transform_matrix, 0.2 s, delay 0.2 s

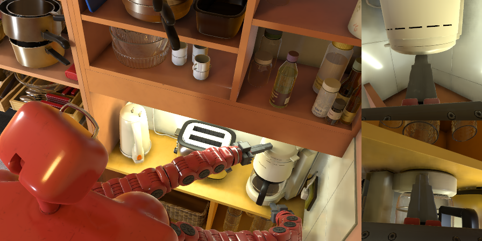R 573 -612 32, 77 13 -63, -18 98 0, 0. L 626 -530 330, 55 -83 -12, 83 55 -2, 0. Camera -273 -311 1305, 70 9 -71, 16 -99 4
right matrix: -0.617 -0.176 0.767 0.573 -0.114 0.984 0.135 -0.612 -0.779 -0.004 -0.627 0.032; gripper: 0.000
left matrix: -0.087 0.833 0.547 0.626 0.088 0.553 -0.828 -0.530 -0.992 -0.024 -0.122 0.330; gripper: 0.000

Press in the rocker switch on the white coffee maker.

right matrix: -0.616 -0.196 0.763 0.553 -0.104 0.980 0.168 -0.615 -0.781 0.024 -0.624 0.084
left matrix: -0.108 0.803 0.586 0.646 0.094 0.595 -0.798 -0.484 -0.990 -0.031 -0.140 0.344
